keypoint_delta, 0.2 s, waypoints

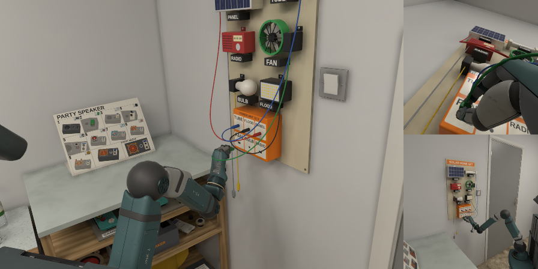R 64 482 1076, 48 -1 88, 1 -100 -2, 0, tips 16 37 124, 16 56 125, 7 45 62. Base. Camera 1454, -3 36 93, 100 7 0

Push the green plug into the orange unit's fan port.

R507488507503498500502498499t501519492i503481492m500500500 B500500500
